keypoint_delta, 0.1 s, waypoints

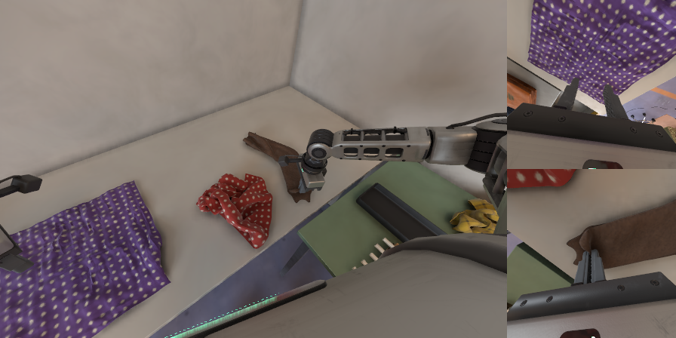R 169 514 322, 0 100 0, -9 0 100, 3. L -450 358 76, -28 95 -9, 81 19 -56, 45. Base. Head -17 52. Camera 1341, 0 78 62, 100 0 0

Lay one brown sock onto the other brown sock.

R500500500 L500500500500500500500500500 B500500500 E502499
